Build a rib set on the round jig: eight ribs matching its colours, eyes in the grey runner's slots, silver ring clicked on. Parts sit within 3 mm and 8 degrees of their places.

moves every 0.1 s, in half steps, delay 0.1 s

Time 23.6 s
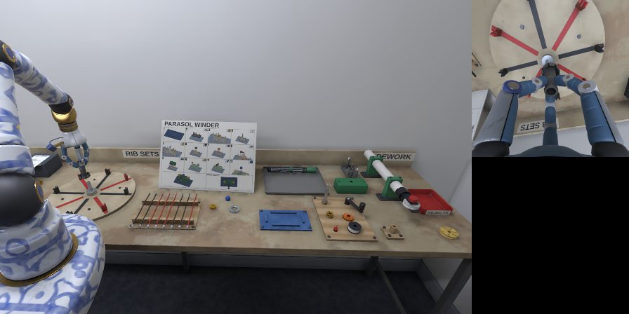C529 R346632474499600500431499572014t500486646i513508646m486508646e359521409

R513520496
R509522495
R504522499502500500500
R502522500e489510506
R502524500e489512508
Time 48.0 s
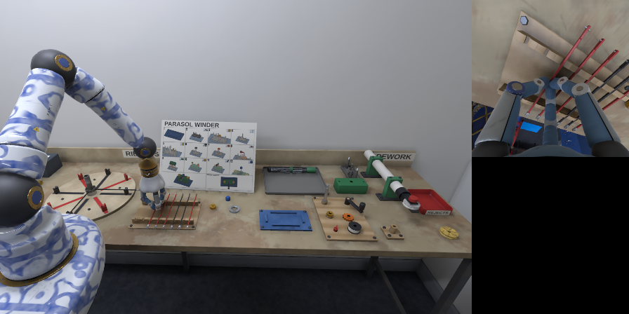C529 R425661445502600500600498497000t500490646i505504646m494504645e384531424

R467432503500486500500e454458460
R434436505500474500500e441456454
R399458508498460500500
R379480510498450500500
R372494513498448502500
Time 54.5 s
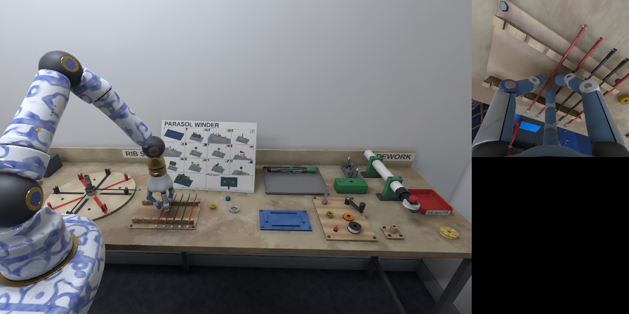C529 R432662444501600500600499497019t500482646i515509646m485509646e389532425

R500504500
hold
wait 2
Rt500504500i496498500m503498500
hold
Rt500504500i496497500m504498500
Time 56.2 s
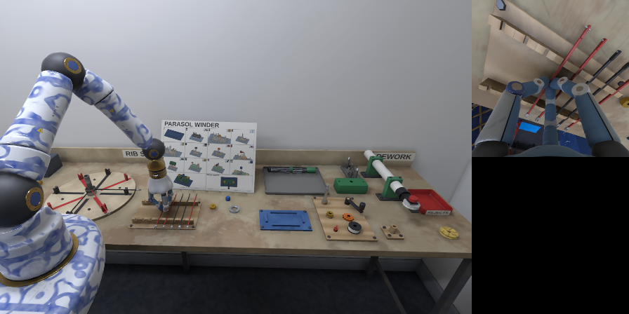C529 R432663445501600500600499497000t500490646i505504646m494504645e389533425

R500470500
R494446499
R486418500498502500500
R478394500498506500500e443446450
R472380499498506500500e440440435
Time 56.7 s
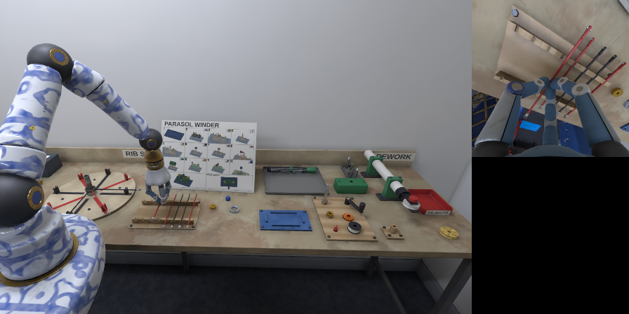C529 R431651445501600500600499497000t500490646i505504646m494504645e384525420

R467374501498508500500e448440424
R461372502498510500500e455446418
R441388502498512500500e455454418
R410418503498518500500e452466423
R386450505498524502500e448480435
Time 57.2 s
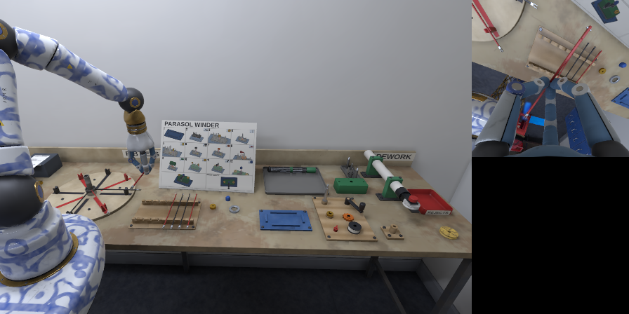C529 R420618445501600500599499488000t500490646i505504646m494504645e370510398

R371480507498528502500
R367496508498528500500
R365500506498528500500
R365500506500528502500
R365500506500528502500
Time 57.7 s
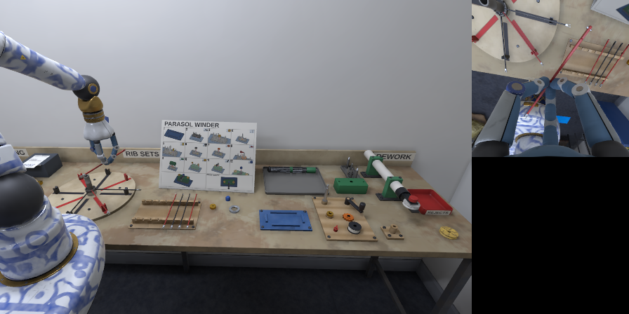C529 R385612447502600500593498464000t500490646i505504646m494504645e355508384

R365500508500530502500e433526475
R365500508500528502500e433532477
R373510507500526502500
R387526508500524502500
R410544507500520502500
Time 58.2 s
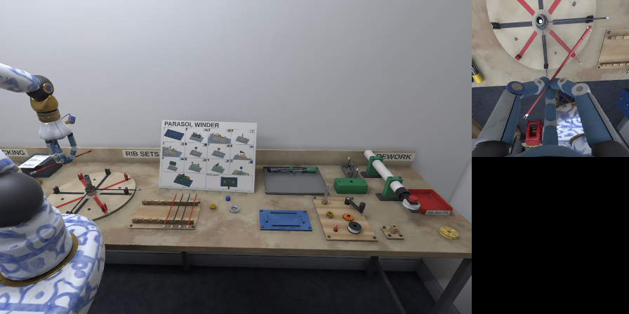C529 R349613449501600499580499440000t500490646i505504646m494504645e337515377

R438560508502514502500
R464566508502510502500
R481564507
R487562506500504502500
R491560507
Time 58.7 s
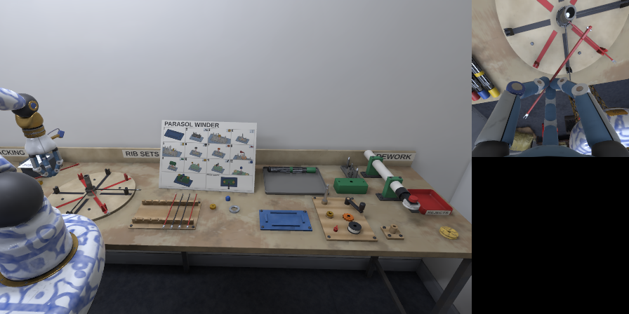C529 R333628451501600499572499431000t500490646i505504646m494504645e326526380

R491560507502502502500e478534521
R489560506502502502500
R489560504502504500500
R491560505
R491556503500502500500
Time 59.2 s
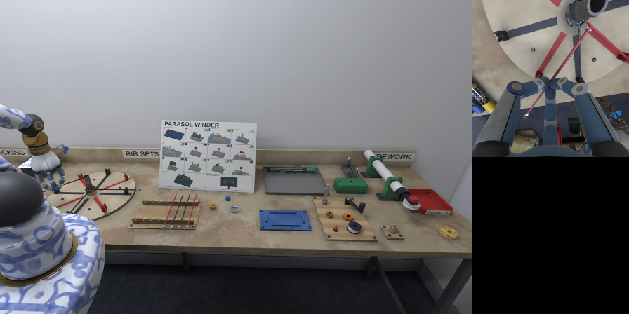C529 R330645453500600499570499428000t500490646i505504646m494504645e321536387

R491546503500502502500
R493530503
hold
hold
hold
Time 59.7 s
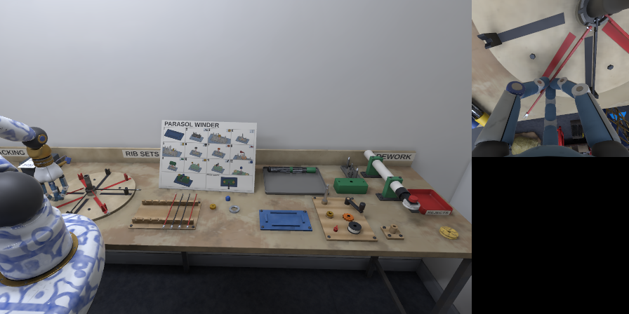C529 R328656453500600499569500428000t500490646i505504646m494504645e319542391

hold
hold
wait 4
R505504507500500498500
R510508514502500498500
R508508511
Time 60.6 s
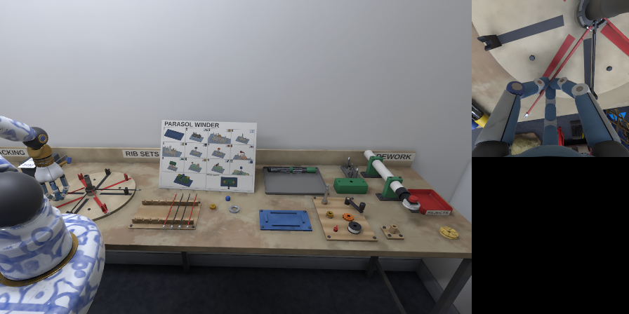C529 R329656454500600500569499428000t500490646i505504646m494504645e319542391

R503506505502498500500
R500506500504498501500
R500506498504500503500
R500510500
R500512500
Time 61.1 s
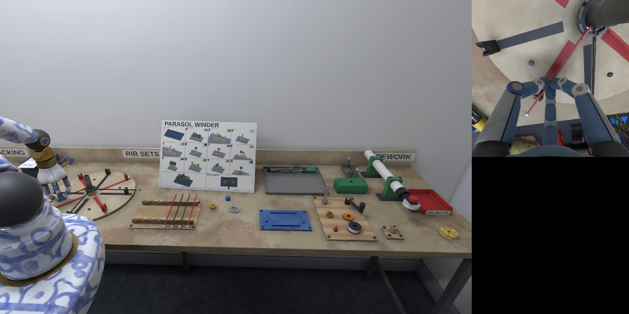C529 R330658455499600502569502428000t500490646i505504646m494504645e319543392

R500512500
R502508500
R502504500
R500502500
hold
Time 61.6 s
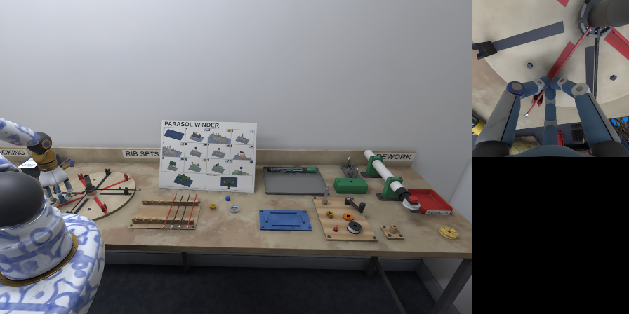C529 R330661456499600502569502428000t500490646i505504646m494504645e319544394

hold
Rt500508496i491494494m509494494
Rt500499500i499500500m501500500
Ri501500500m499500500
Rt500499500i501500500m499500500
Rt500499499i501501499m498501499
Rt500498499i502501499
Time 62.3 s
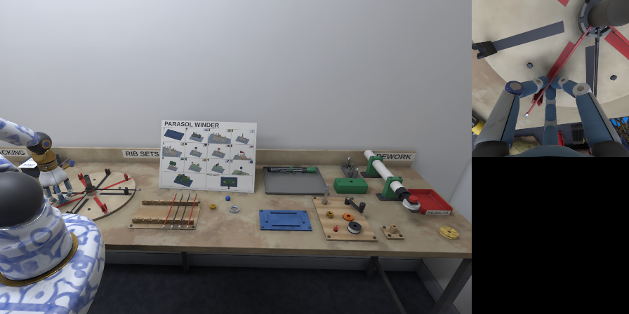C529 R330661456499600502569502428004t500488647i506505646m492505646e319544394

Rt500493500i509504500m494503500
Ri510504501m493503501
Rt500497501i507502501m495502501
Ri502501501
R500490500
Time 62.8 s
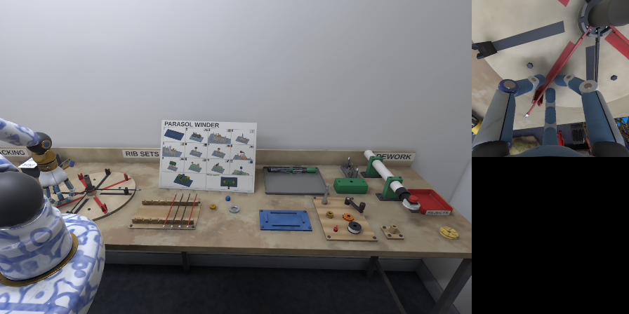C529 R330661456499600502569502428019t500481646i515509646m486508646e319544394

R502472500
R521456497500496500500
R554450495500490500500e523460494
R588460492498482500500
R617476491498476500500
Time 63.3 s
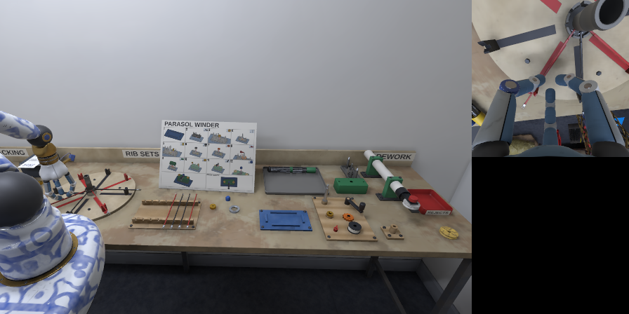C529 R335652455499600503572503431019t500482647i515509647m485508646e322538392

R632488489498474498500
R636496488500472498500e562472545
R636498488500472498500e565480549
R638500488498472498500e573484551
R638500488498472498500e577488551
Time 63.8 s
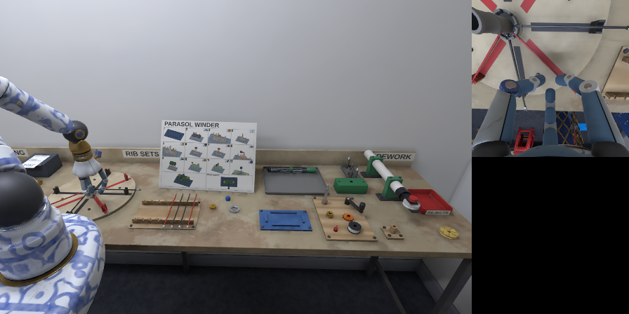C529 R370649451499600501587501450019t500482647i515509647m485508646e339528403

R638500486500472498500e579492548
R636498488500472498500
R636498488498472498500
R634502488498472498500
R628508489501474496500
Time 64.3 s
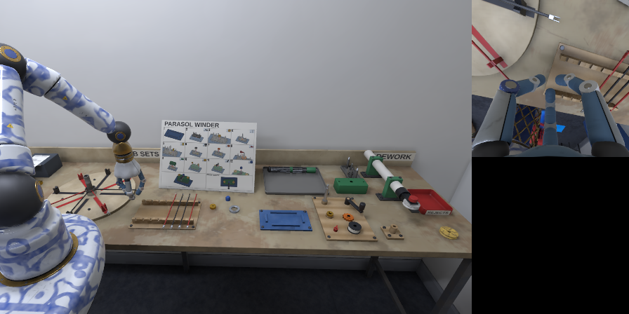C529 R408649448500600500597500475019t500482647i515509647m485508646e363526416

R615516489501476496500e578522533
R597528490500480498500e571530534
R572540494500486498500e560532528
R543544497500492498500e543530523
R518540499502496498500e526526516
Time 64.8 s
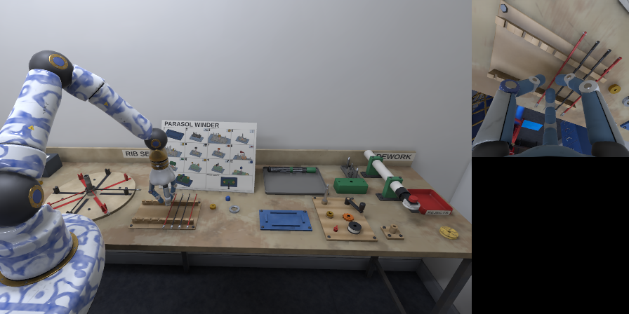C529 R437655445501600499600499495019t500482647i515509647m485508646e384532425

R506532499
R500522500
R500510500500500500500
R500502500
hold
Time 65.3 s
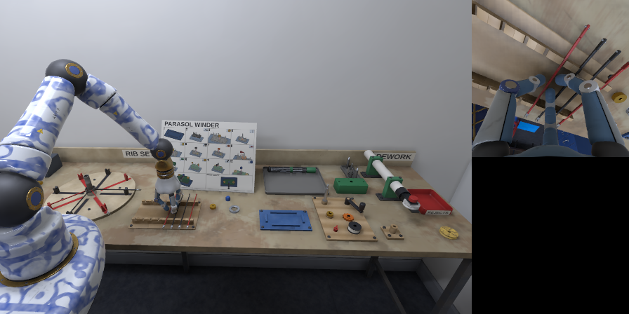C529 R439663444501600500600499497019t500482647i515509647m485508646e389537429

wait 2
Rt500505500i495497500m503498501
hold
Rt500505500i495496500m504498500
Rt500505500i495496500m505497500
Rt500505500i495497500m505497500
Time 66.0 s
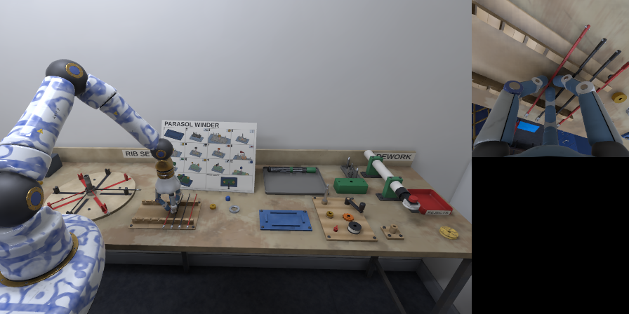C529 R439663444501600500600499497010t500487647i511507647m488507647e388537428

Rt500500499i494497499m505497499
Rt500503498i497498498m502499498
Rt500509496i491494494m508495495
Rt500516492i486490489m514491490
Rt500518490i482487486m519488487
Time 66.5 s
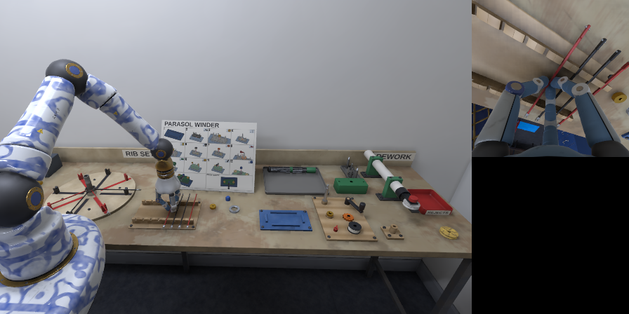C529 R439663444501600500600499497002t500489647i506505647m492505646e388537428

R500488500m517489487
R498470500500498500500m518489487
R487450508500486500500i482488486
R467430525498468500500
R442432543498446500500
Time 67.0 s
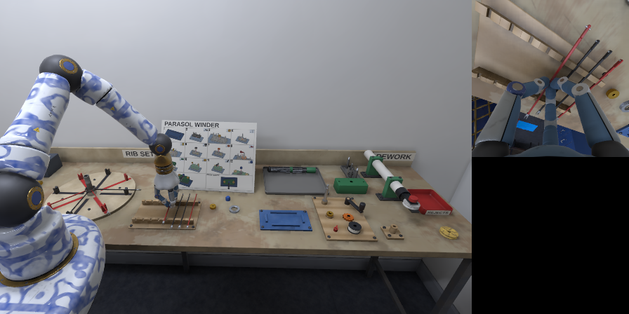C529 R438657445501600500600499502000t500490646i505504646m494504645e386533426

R421452558498424500500
R409476570498408500500
R402490575498402502500e462500496
R400498575498402502500e465508502
R400502575500402500500e471512505
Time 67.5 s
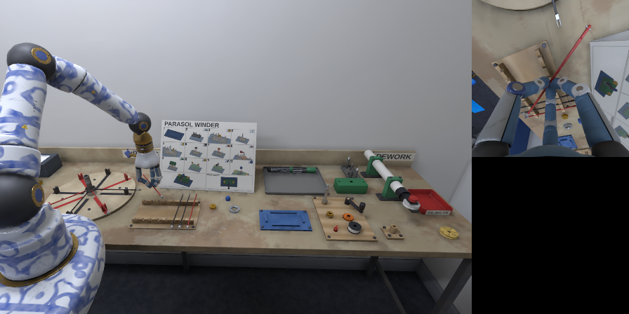C529 R417646462502600499573499568000t500490646i505504646m494504645e374527420

R400500575500402500500e474516508
R400500575500402500500e478520511
R403502573500404500500e481526515
R406506568500408500500e483530517
R411518558502418500500e485534520
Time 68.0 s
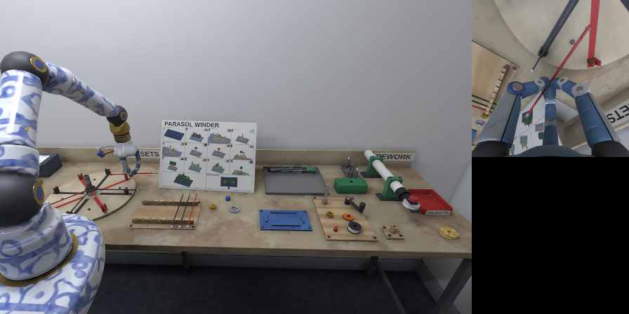C529 R389646483503600500487501599000t500490646i505504646m494504645e366532423

R422530544502432500500e487536520
R439534528502448500500e487534518
R457530515502466502500e488526512
R474520508502482502500e493516507
R489508502e499506504
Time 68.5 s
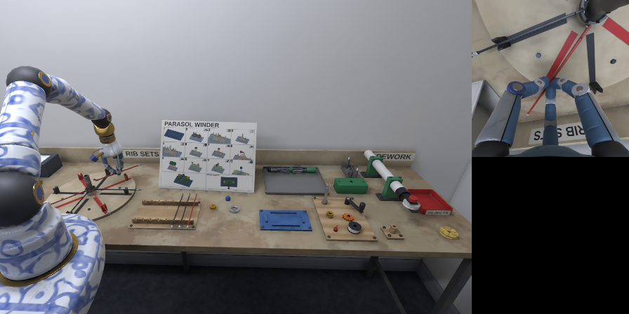C529 R370653494503600501434501575000t500490646i505504646m494504645e362542428

hold
R502500498500500500500
hold
hold
R500498500
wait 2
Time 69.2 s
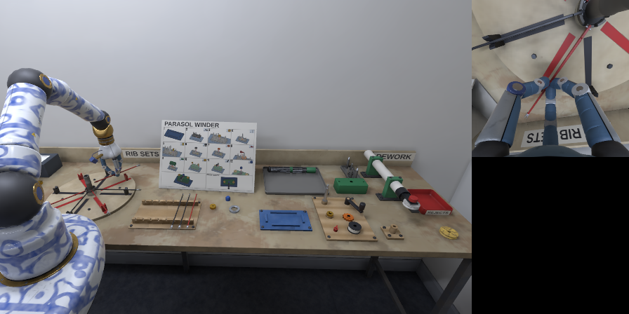C529 R368654494502600502432500573000t500490646i505504646m494504645e362543428

hold
R495506495
R491514490498500502500
R491514492
R495510495498500500500
R496506497496500497500
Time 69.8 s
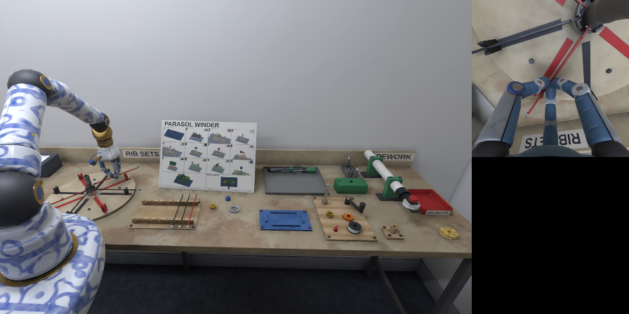C529 R367657493502600501432501573000t500490646i505504646m494504645e362543428

R498506500
R500510500
R502512500
R500512500
R500510500
